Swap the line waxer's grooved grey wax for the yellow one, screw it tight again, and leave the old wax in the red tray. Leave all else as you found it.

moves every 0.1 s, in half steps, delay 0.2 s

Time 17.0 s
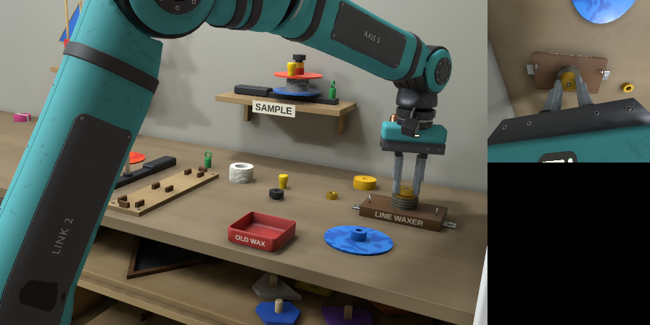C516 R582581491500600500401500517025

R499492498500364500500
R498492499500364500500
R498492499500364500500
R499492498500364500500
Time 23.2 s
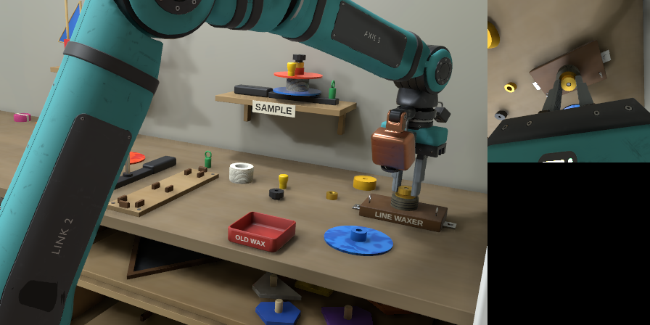C516 R582581491500600500577500437027

R499498498500388500500
R499498498500370500500
R498498501500364500500
R498496500500362500500
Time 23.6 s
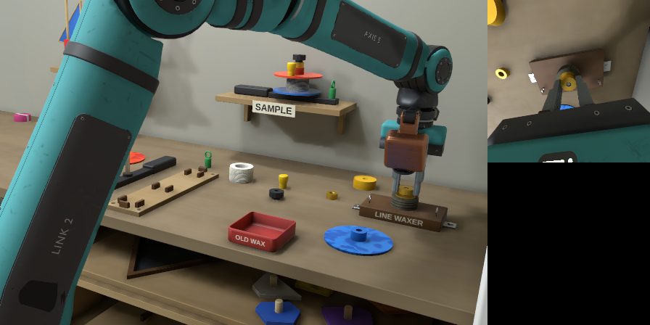C516 R582581491500600500591500458027

R498496500500364500500
R498496499500364500500
R498496499500364500500
R497496500500362500500
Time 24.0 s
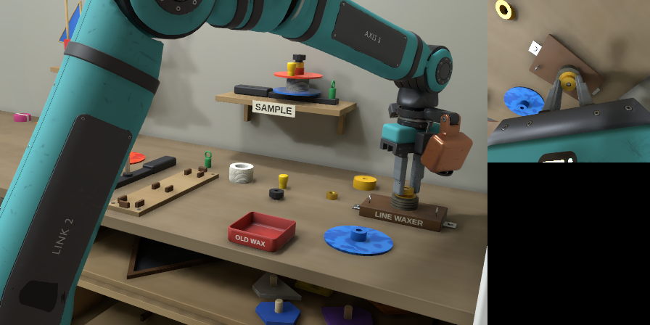C516 R582581491500600500588500548027

R497496500500362500500
R497496499500364500500
R498496499500364500500
R496496498500364500500
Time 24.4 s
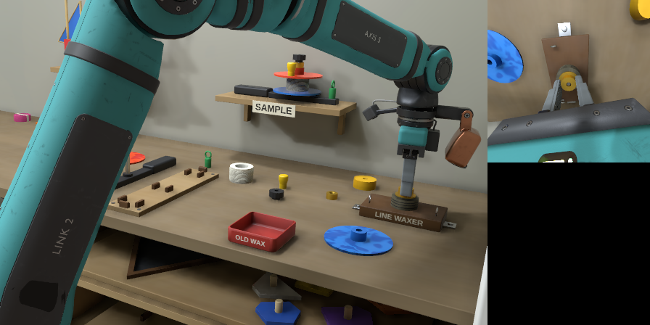C516 R583581491500600500524500597027

R496496497500362500500
R496496499500362500500
R497496498500364500500
R497496497500364500500
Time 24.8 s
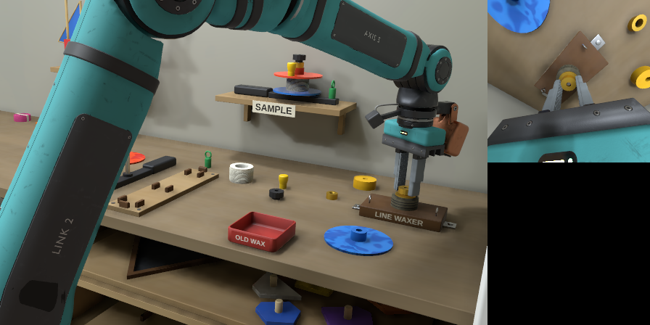C516 R583581491500600500453500589027

R498496497500364500500
R497496497500364500500
R497496496498364500500
R498496498498362500500
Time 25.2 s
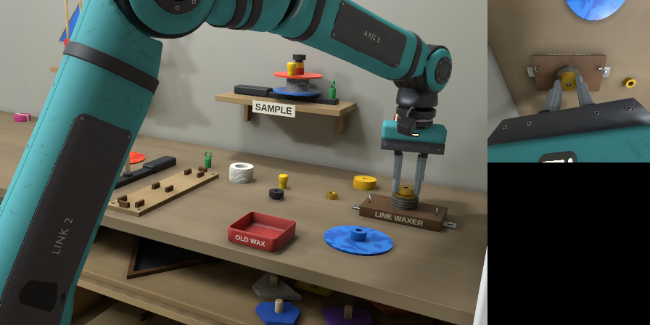C516 R582581491500600500401500515027

R499494498498362499500
R499494497500362500500
R500494497500364500500
R500494497500364500500
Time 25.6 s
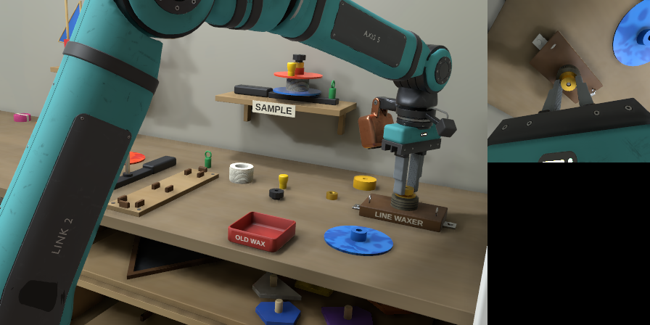C516 R582581491500600500416500445027

R499494498499364498500
R499494498499364498500
R500494498500392500500
R500494498500436500500
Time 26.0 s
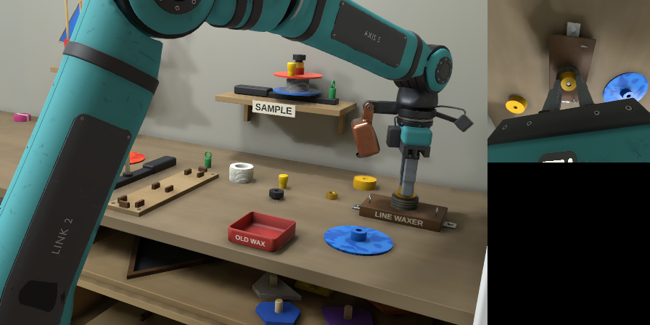C516 R582581491500600500495500400027

hold
hold
hold
R498498499500500500500
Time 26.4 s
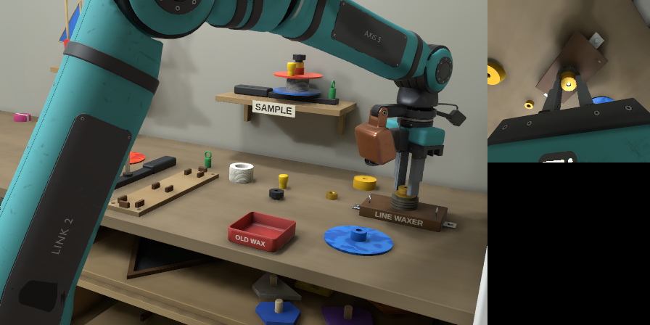C516 R582581491500600500542500409027

hold
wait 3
R498498499500500500514
hold
hold
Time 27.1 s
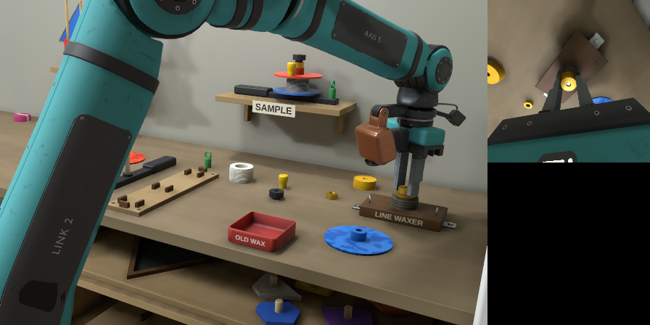C516 R582581491500600500543500409031

hold
R498496499501520498500
R498496499501558498500
R498494499500594500500
R500496500500618500500
